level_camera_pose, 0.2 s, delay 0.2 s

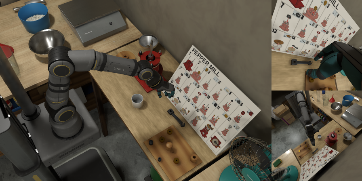R 131 1013 695, -4 100 0, 100 4 -3, 18, tips 13 18 105, 12 61 106, 5 37 62. Base. Camera 1183, 0 81 58, 100 0 0
R533753424496600500600504497018t500500500i500500500m500500500 B500500500

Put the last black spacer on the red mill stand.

R534765395496600500600504499017
